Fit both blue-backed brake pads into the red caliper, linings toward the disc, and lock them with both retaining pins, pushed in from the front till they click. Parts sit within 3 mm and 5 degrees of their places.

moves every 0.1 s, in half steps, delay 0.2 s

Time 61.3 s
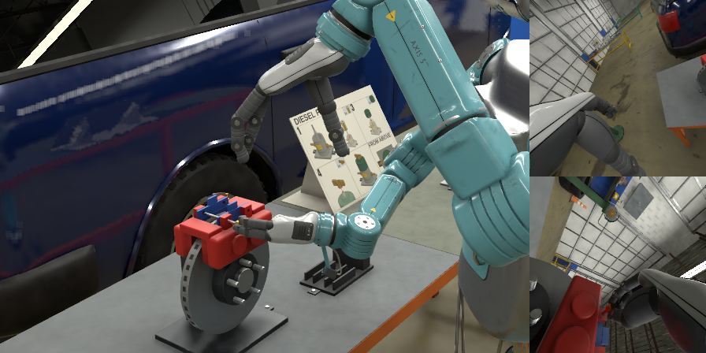C521 R484660593417502555449461424000t514540624i525561626m507548622e572651647 L506581474500600500600500493096t515512623i521394624m504394625e560584431

R481500517
R476500522
R471500525
R469500526
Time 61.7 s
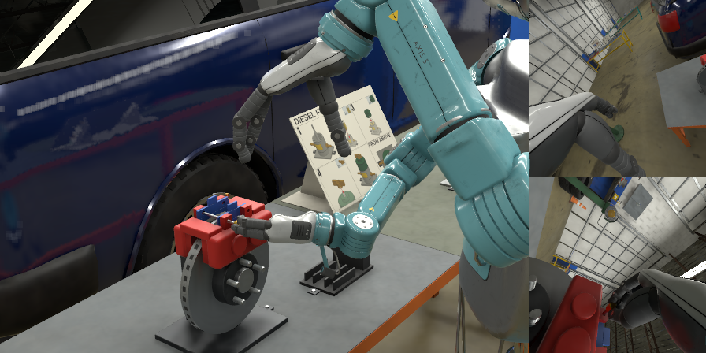C521 R483660594416502555449461423000t514541624i525561626m507548622e572651647 L506580473500600500600500493096t515512623i521394624m504394625e560584431

R471500525
R474500522
R478500519t507523490i495479492m498494497
hold
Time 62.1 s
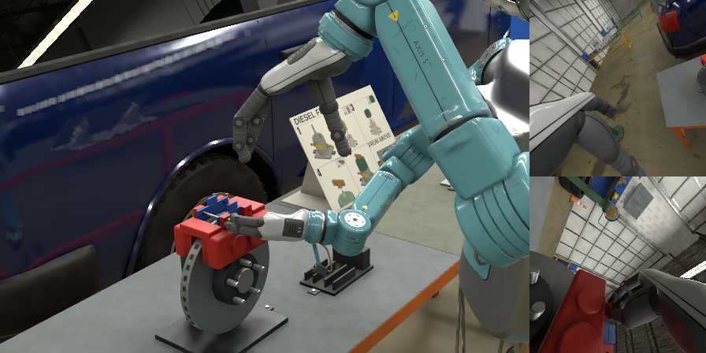C521 R479660597416502555449461423000t514540624i525561626m507548622e571649648 L506580474500600500600500493096t515512623i521394624m504394625e560584431

Rt505525489i497483494
R485498514
R492498510
R497498505
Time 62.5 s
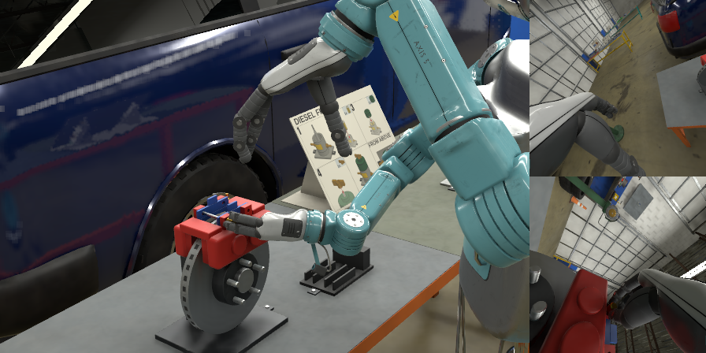C521 R479660597416502555449461423000t512541623i525561626m504548622e571649648 L506580474500600500600500493096t515512623i521394624m504394625e560584431

R500500500
R502500500
R502500500
hold
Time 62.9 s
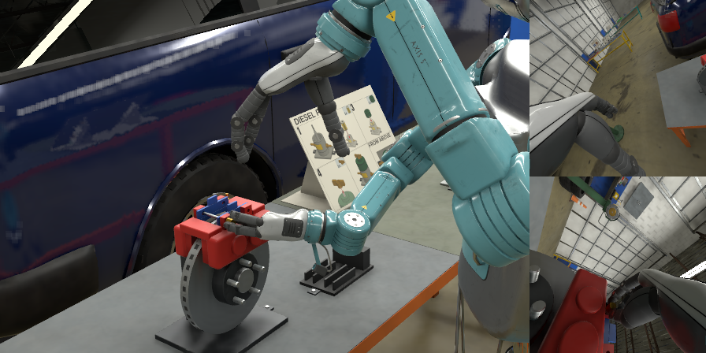C521 R479660597417502555449461424000t513542623i526562626m504548622e571650648 L506581474500600500600500493096t515512623i521394624m504394625e560584431

hold
Rt503513495i497491497m500497498
Rt500501500i500499500m500499500
Rt500499500i500501500m500501500
Rt500499500i500501500m500502500
Rt500498500i500502500m500503500
Rt500498500i500502500m500503500
Rt501489500i499507499m500511502
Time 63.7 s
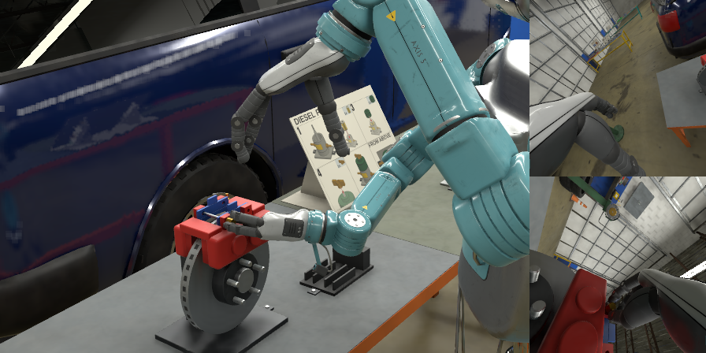C521 R480660597417502556448461424003t513539624i526564627m504550623e571650648 L506581474500600500600500493096t515512623i521394624m504394625e560584431

Rt502489500i498506499m501513502
Ri498502499m501512502
Ri499498499m502507501
hold
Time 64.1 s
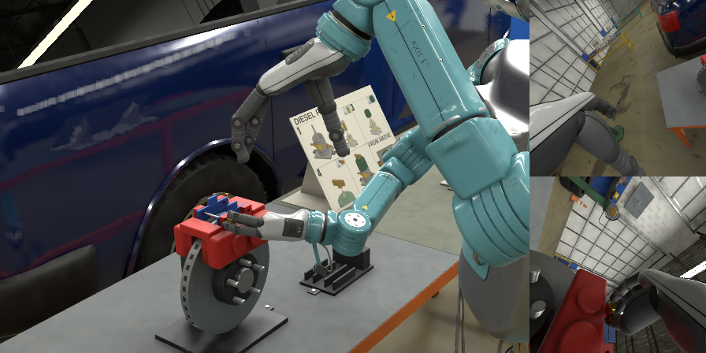C521 R480660597417502556448461424022t514529624i524570626m505563625e572650648 L506581474500600500600500493096t515512623i521394624m504394625e560584431

Ri500498500
R502500498
R505500495
R514500489
R527502482e503506495
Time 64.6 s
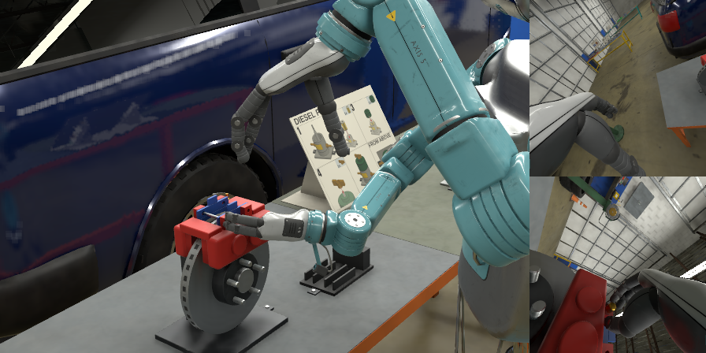C521 R480660597417502556448461424024t514527624i524567625m506566625e572650648 L506581474500600500600500493096t515512623i521394624m504394625e560584431

R541506482498502500500e510508498
R554510492496502499500
R565514514491504496500
R573520543488506494500
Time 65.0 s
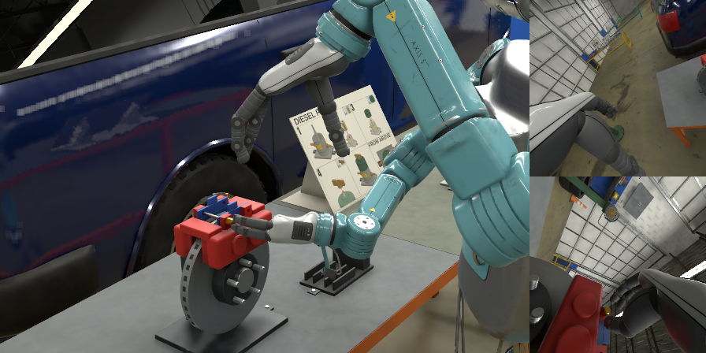C521 R486661593417502556448460425024t514527624i524567626m506566625e574652648 L506581474500600500600500493096t515512623i521394624m504394625e560584431

R576524563486510493500
R574526573484510493500
R569524577482512492500e553480554
R560522576479514490500
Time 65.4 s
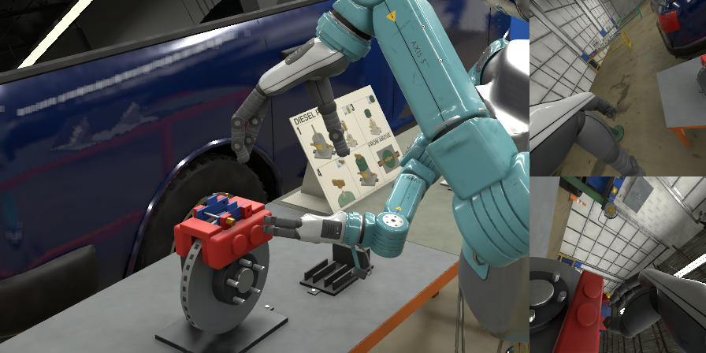C521 R500665601420510559443457430024t514527624i524567626m506566625e583652654 L506581474500600500600500493096t515512623i521394624m504394625e560584431

R547520573475516489500
R535518572472518486500
R529516571470518484500
R525516572468518485500
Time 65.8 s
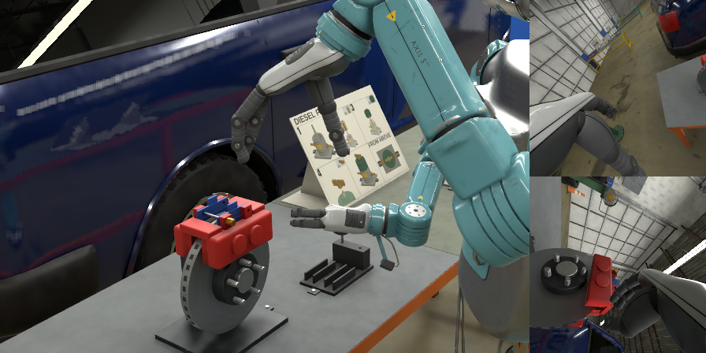C521 R514671619428528563433450445024t514527624i524567626m506566625e596646667 L506581474500600500600500493096t515512623i521394624m504394625e560584431

R522516571468518485500
R522516571470520484500e519456537
R524514570470520484500e517448537
R523514573468520485500e519442539
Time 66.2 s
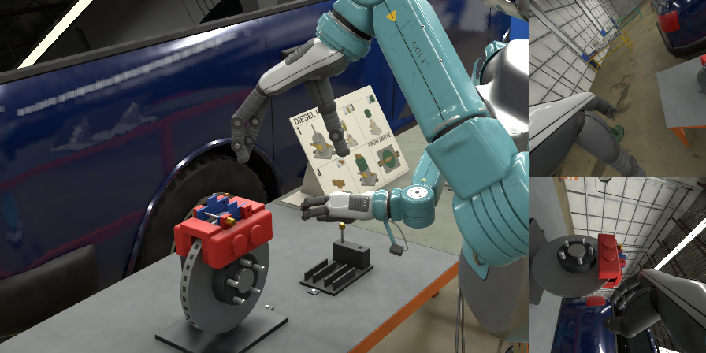C521 R520674632439548563423448464024t514527624i524567626m506566625e601640673 L506581474500600500600500493096t515512623i521394624m504394625e560584431

R523516573468518485500e519436537
R523516573468518485500
R522514571467520483500
R521514565469520482500
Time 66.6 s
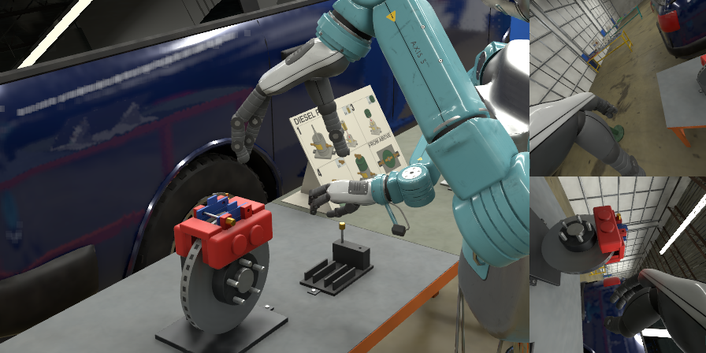C521 R526679649455570556413453490024t514527624i524567626m506566625e606624683 L506581474500600500600500493096t515512623i521394624m504394625e560584431

R518512562470518484500
R516510560468518485500
R515508558467518483500
R515510558467518483500
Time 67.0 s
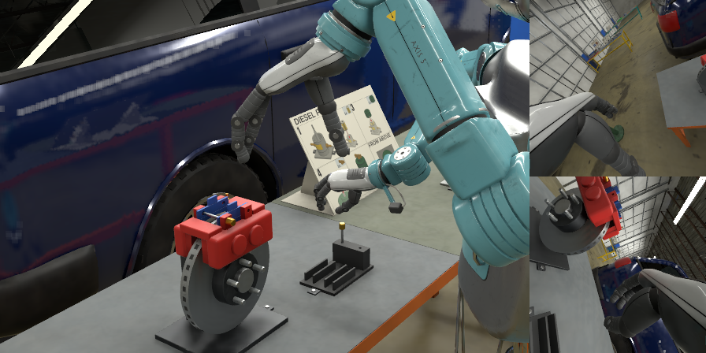C521 R531683663472586542408464512024t514527624i524567626m506566625e609609687 L506581474500600500600500493096t515512623i521394624m504394625e560584431

R515510558468518485500
R515510558468520485500
R515512556470518484500
R514516554472516484500
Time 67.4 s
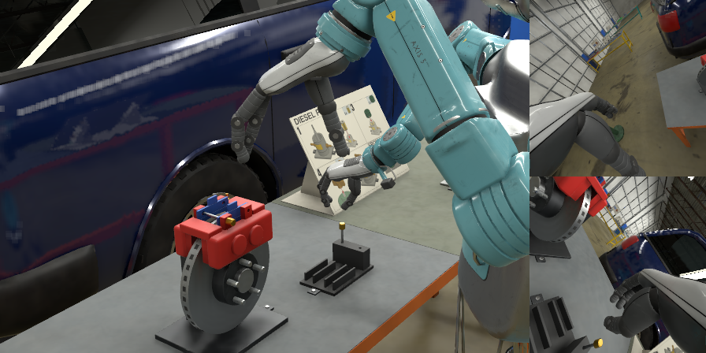C521 R534685673485596525407478530024t514527624i524567626m506566625e610599688 L506581474500600500600500493096t515512623i521394624m504394625e560584431

R513518546475514487500
R509524533482512492500
R507526521488508494500
R504524507
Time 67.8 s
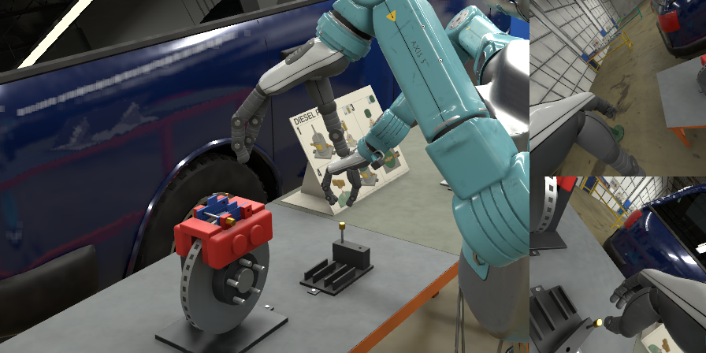C521 R538689684498600504411497545024t514527624i524567626m506566625e611592688 L506581474500600500600500493096t515512623i521394624m504394625e560584431

R500514502
hold
R500502500
hold
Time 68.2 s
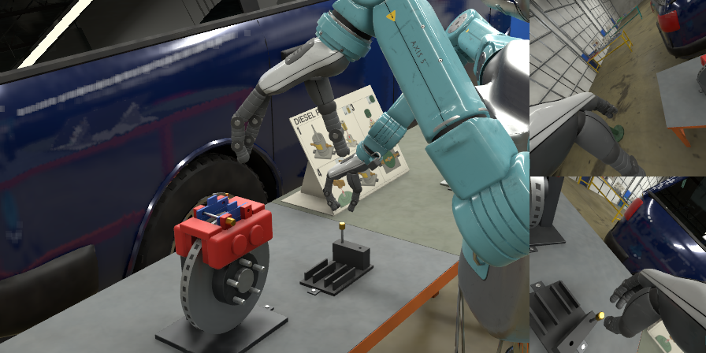C521 R539693685500600500412500547024t514527624i524567626m506566625e611594689 L506581474500600500600500493096t515512623i521394624m504394625e560584431

R500500500
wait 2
R500508500
R500518500
R500532500500498500500
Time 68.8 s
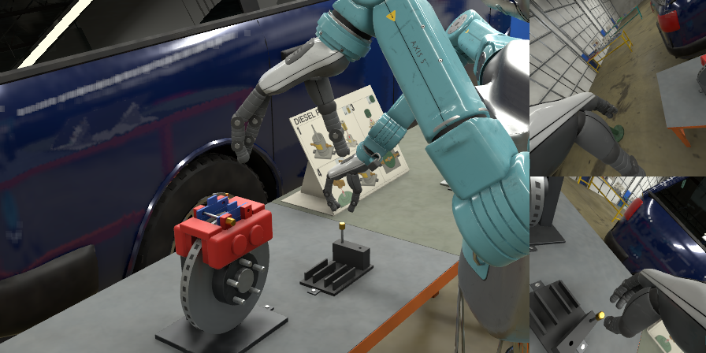C521 R539693685500600500412500547024t514527624i524567626m506566625e611595689 L506581474500600500600500493096t515512623i521394624m504394625e560584431

R500540500
R500538500
R500532500
R500524500
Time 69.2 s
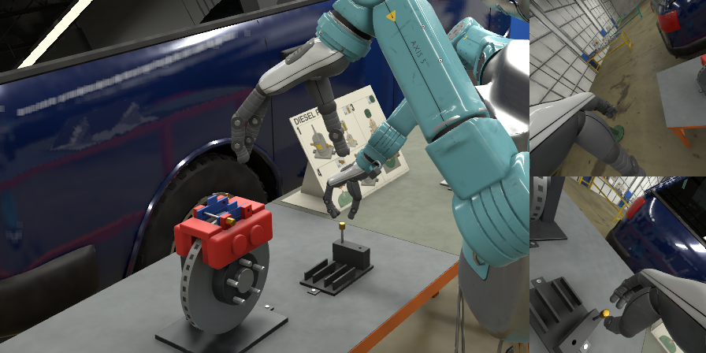C521 R539699685500600500411500546024t514527624i524567626m506566625e610600688 L506581474500600500600500493096t515512623i521394624m504394625e560584431

R500514500
R500506500
hold
hold
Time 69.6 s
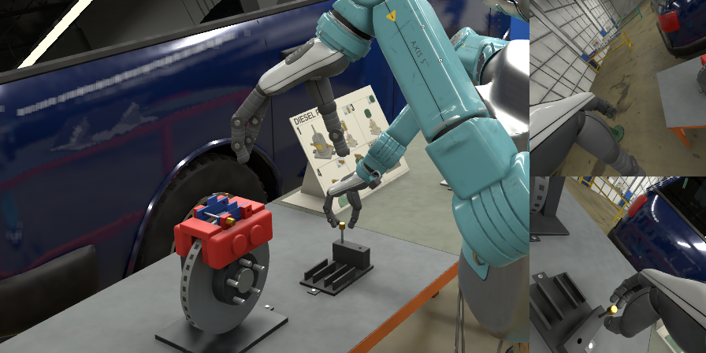C521 R539704685500600500411500546024t514527624i524567626m506566625e610604688 L506581474500600500600500493096t515512623i521394624m504394625e560584431

Rt501502500i500497500m500498500
Rt501504500i500494500m500495500
hold
Rt500503501i500494500m500495500
Rt500503501i500494500m500495500
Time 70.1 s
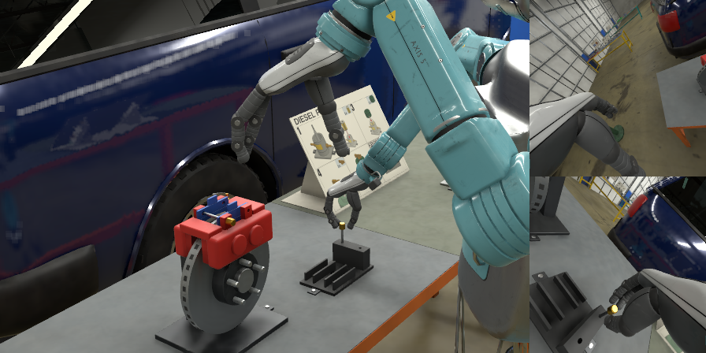C521 R539705685500600500411500546017t515530624i524562626m506562625e610604688 L506581474500600500600500493096t515512623i521394624m504394625e560584431

Rt500503500i500494500m500495500
Rt500505500i500494500m500495500
Rt500506500i500499500m500501500
Rt500505499i499497499m500498499
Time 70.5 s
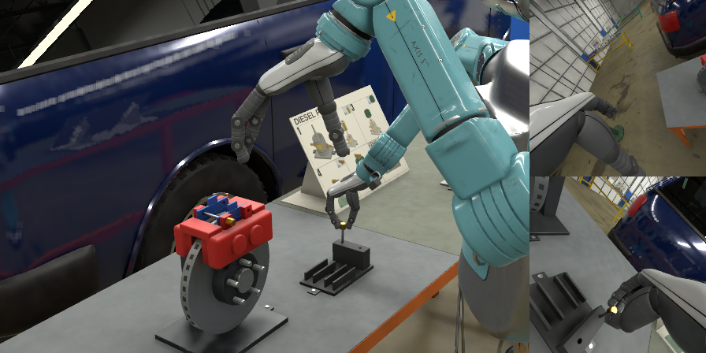C521 R539704685500600500411500546010t515533625i524557626m506558626e610604688 L506581474500600500600500493096t515512623i521394624m504394625e560584431

R502502500t501512496i498494497m500495497
Rt502517492i497489495m499490495
Rt502519492m499490495
R500498500t502519493i497489496m499489496
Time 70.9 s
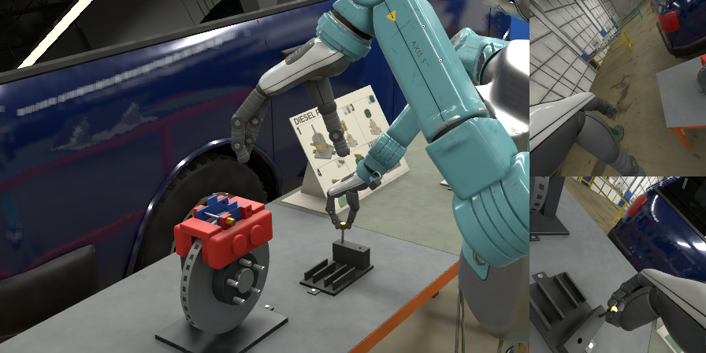C521 R539705685500600500411500546006t515535624i524556626m506557625e610604688 L506581474500600500600500493096t515512623i521394624m504394625e560584431

R500494500m500490496
R500486500i498489496
R500470500
R500452498
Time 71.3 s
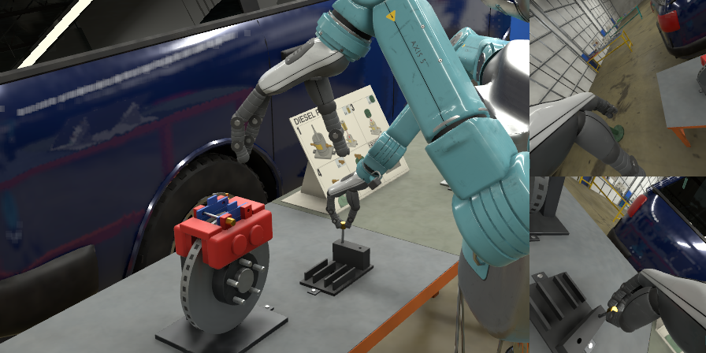C521 R539703686500600501411500546006t515535624i524555626m506557625e610603688 L506581474500600500600500493096t515512623i521394624m504394625e560584431

R500436498
R502430500
R500442500
R500460500
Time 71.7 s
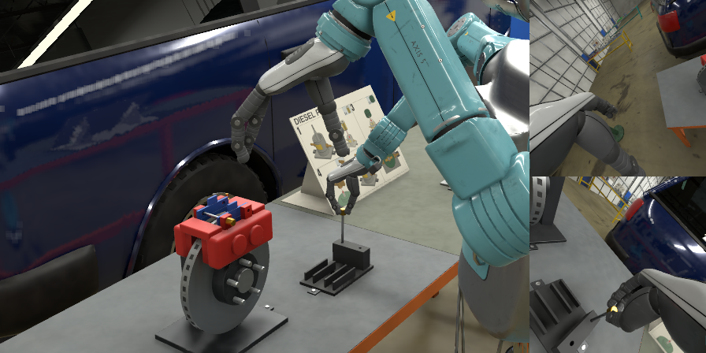C521 R539691685500600501411500546005t515535624i525555625m507557625e611593688 L506581474500600500600500493096t515512623i521394624m504394625e560584431

R500480500498500500500
hold
hold
hold
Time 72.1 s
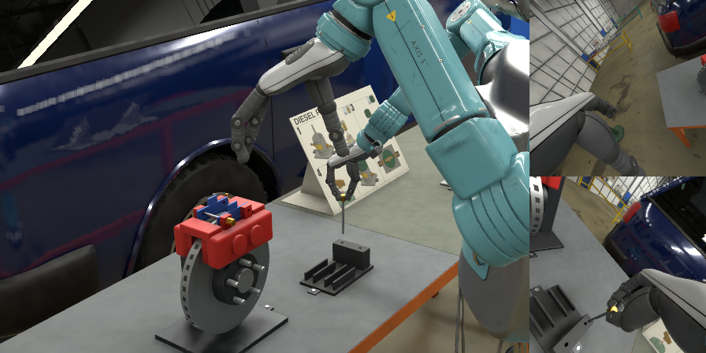C521 R539686685500600500411500546005t515535624i525555625m507557625e612588688 L506581474500600500600500493096t515512623i521394624m504394625e560584431

R497500497504498501500
R496500493509496502500
R495500485516492507500
R492500475521490510500
R489500470527486512500
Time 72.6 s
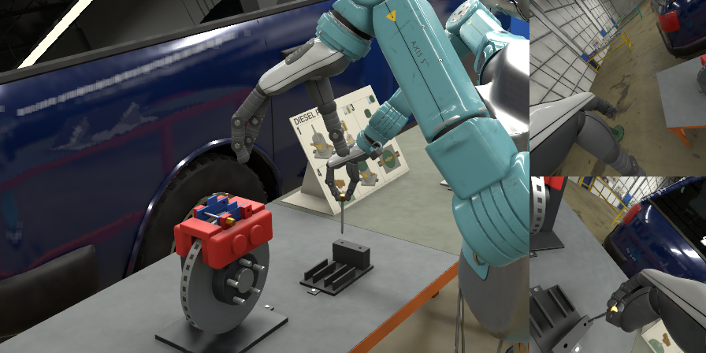C521 R538686685499600503411498545005t515535624i525555625m507557625e612589688 L506581474500600500600500493096t515512623i521394624m504394625e560584431

R486500466532484513500
R486500464532484515500
R488500464532484515500
R488500466532484515500
